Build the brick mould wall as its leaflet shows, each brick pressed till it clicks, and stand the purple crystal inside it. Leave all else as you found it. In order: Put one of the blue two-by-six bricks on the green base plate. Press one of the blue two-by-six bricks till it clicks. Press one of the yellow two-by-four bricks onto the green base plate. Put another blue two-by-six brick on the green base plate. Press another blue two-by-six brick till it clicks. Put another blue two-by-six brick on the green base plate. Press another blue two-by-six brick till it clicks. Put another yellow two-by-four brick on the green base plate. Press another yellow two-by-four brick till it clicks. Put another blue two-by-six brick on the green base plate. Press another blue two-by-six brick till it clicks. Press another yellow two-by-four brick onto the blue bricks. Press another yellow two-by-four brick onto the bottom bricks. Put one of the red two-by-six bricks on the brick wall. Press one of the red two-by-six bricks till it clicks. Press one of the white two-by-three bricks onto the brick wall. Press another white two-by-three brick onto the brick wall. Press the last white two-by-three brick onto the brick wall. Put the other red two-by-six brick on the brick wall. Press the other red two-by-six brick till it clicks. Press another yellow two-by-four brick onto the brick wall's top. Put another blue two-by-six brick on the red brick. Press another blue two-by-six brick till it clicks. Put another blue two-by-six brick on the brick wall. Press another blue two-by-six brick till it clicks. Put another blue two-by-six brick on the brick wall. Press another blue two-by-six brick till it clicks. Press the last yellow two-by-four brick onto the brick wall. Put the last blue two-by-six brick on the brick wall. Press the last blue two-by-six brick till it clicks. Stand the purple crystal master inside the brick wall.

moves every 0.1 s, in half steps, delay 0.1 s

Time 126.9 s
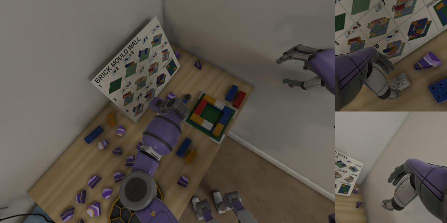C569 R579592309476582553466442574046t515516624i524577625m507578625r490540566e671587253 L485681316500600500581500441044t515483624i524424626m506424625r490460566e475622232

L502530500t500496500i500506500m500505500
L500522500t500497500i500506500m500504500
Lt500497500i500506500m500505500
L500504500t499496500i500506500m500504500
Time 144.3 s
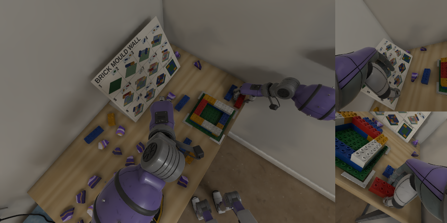C569 R591687331500600500417500556027t515525624i524566626m507568625r490540565e660620266 L494622288498597526507526404047t515484624i524423625m506422625r490460566e452603195

Rt504535486i497480493r500500497
Ri498479493m499483493r500500497
hold
Rr500500497
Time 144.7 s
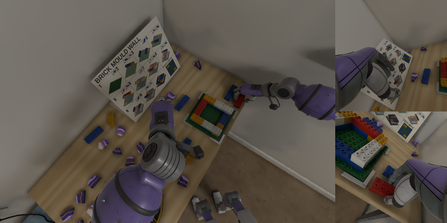C569 R591687331500600500417500556025t514526624i524566626m506567624r490540561e660620266 L494622288498597526507526404047t515484624i524423625m506422625r490460566e452603195

hold
Rt505535486r500501497
R500496500
R500474500
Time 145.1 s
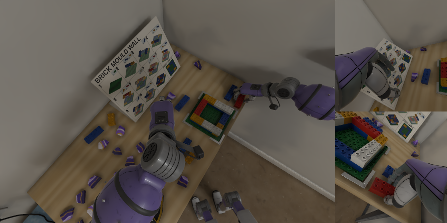C569 R591687331500600500417500556025t514526624i525566626m506567624r490541558e660620266 L494622288498597526507526404047t515484624i524423625m506422625r490460566e452603195

R498448496m499484494r500501499
R482430480500502500500e508460499
R463428460
R445442438500504500500
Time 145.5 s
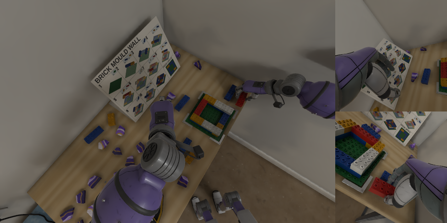C569 R590677330500600500418500557025t514526624i525566626m506567625r490542556e661615266 L494622288498597526507526404047t515484624i524423625m506422625r490460566e452603195

R433464423500506500500
R424480416500508500500t506535485r499501499
R424492416498508500500e477482513
R431506425
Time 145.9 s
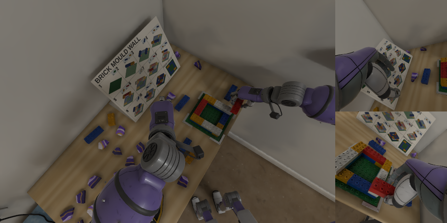C569 R576668315500600501420500560025t515526624i525566626m506567625r490542556e661609266 L494622288498597526507526404047t515484624i524423625m506422625r490460566e452603195

R445514440498504502500
R463526458
R479530476
R491522491
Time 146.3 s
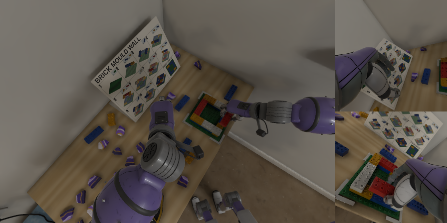C569 R564671302499600500422499563025t515526624i525566626m506567625r489543555e655610269 L494622288498597526507526404047t515484624i524423625m506422625r490460566e452603195

R498508496
Rt505535486i496479492
R500500500500502500500
hold
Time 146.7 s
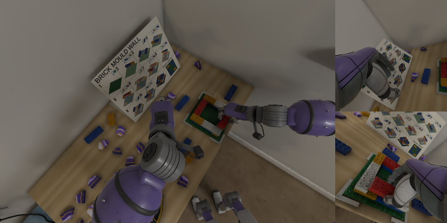C569 R563674300499600500422499563025t515526624i525566626m506567625r489543555e655611269 L494622288498597526507526404047t515484624i524423625m506422625r490460566e452603195

R500500500
R500500500502498500500
R500504502506494497500
R500508502507490493500
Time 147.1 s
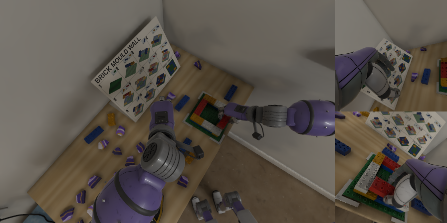C569 R563674301499600501422499563025t516526624i524566626m506567625r489543555e655611269 L494622288498597526507526404047t515484624i524423625m506422625r490460566e452603195

R500508502506492495500
R500506500
R500504498
R498502496
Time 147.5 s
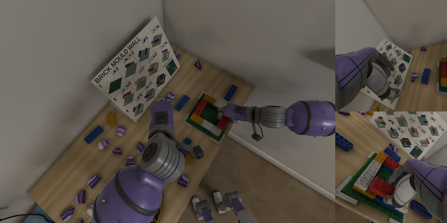C569 R563675301502600504419499559025t516526624i524566626m505567625r489543555e654612269 L494622288498597526507526404047t515484624i524423625m506422625r490460566e452603195

R498502498498500500500
R500504500496500502500t503535486m500485494
R502508502494500505500
R502510502494500505500
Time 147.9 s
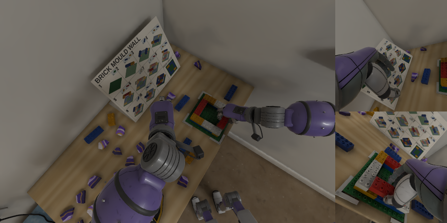C569 R563676301501600503419499559025t516526624i524566626m506567625r489543555e654612270 L494622288498597526507526404047t515484624i524423625m506422625r490460566e452603195

R500510502496500502500
R500508502
hold
hold
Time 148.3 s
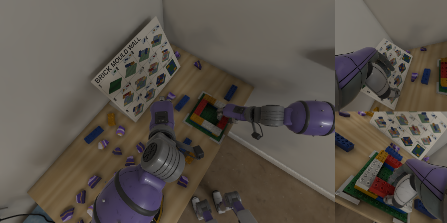C569 R563678301499600500419499559025t515526624i524566626m506567625r489543555e654613269 L494622288498597526507526404047t515484624i524423625m506422625r490460566e452603195

hold
R500504500500502500500
R500506500500504500500
R500506500
R500504500
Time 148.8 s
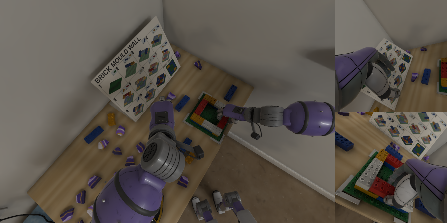C569 R563679301499600500420499560025t515526624i524566626m506567625r489543555e654614269 L494622288498597526507526404047t515484624i524423625m506422625r490460566e452603195

R500504500
R500506500
R502512500500500498500
R504516498
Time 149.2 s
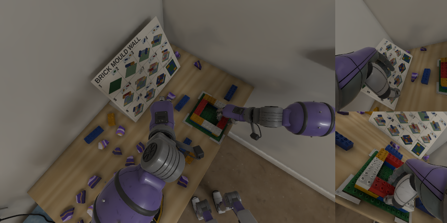C569 R563680301499600500420499561025t515526624i524566626m506567625r489543555e654615269 L494622288498597526507526404047t515484624i524423625m506422625r490460566e452603195

R502512498e496496502
R502506500e496494502
R502504500
R502504500500500500500
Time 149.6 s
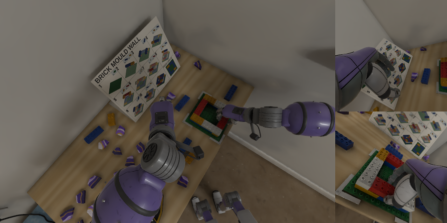C569 R563680301499600500420499561025t515526624i524566625m506567625r489543555e654614270 L494622288498597526507526404047t515484624i524423625m506422625r490460566e452604195

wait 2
R500502500t503527491i498484495m500489496
Rt501510498i499494499m500496499
R500500500t500499500i500501500m500501500
R502498500t500499500i500501500
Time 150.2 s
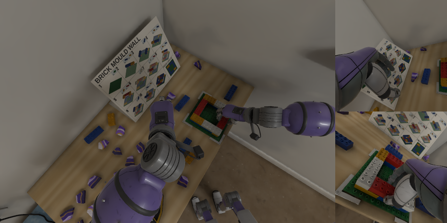C569 R563680301499600500421499561027t515525624i524566626m507567625r489543555e654614270 L494622288498597526507526404047t515484624i524423625m506422625r490460566e452604195

R502482500t500499500i500502500m500502500
R502466498t500498500i500502500m500502500
R507466495502496500500t500495500i500505500m500505500r500499502
R517480488500494500500i500505500m500505500r500499505
